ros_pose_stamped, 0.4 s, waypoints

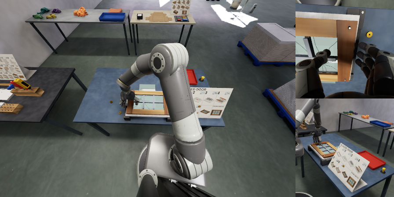R 417 411 914, 0 0 -100, -16 99 0, 82, tips 0 -56 176, 30 49 178, 0 49 178, -30 48 178. Base. Head 11 57. Camera 9 170 1681, 53 10 -84, 19 -98 0
pose: {position: {x: 0.4167, y: 0.4106, z: 0.9144}, orientation: {x: -0.081, y: 0.997, z: 0.001, w: 0.000}}
gripper: {position: 0.0819}
thumb: {thumb_x: 0.0000, thumb_y: -0.0563, thumb_z: 0.1757}
index: {index_x: 0.0303, index_y: 0.0492, index_z: 0.1783}
middle: {middle_x: 0.0000, middle_y: 0.0489, middle_z: 0.1780}
ring: {ring_x: -0.0303, ring_y: 0.0483, ring_z: 0.1780}
base: {forward: 0.0000, left: 0.0000, turn_left: 0.000}
head: {pan: 0.194, tilt: 0.996}

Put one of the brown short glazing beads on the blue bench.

pose: {position: {x: 0.4172, y: 0.4116, z: 0.9053}, orientation: {x: -0.079, y: 0.997, z: 0.002, w: 0.002}}
gripper: {position: 0.0764}
thumb: {thumb_x: 0.0000, thumb_y: -0.0506, thumb_z: 0.1758}
index: {index_x: 0.0303, index_y: 0.0484, index_z: 0.1783}
middle: {middle_x: 0.0000, middle_y: 0.0484, middle_z: 0.1780}
ring: {ring_x: -0.0303, ring_y: 0.0478, ring_z: 0.1780}
head: {pan: 0.193, tilt: 0.996}
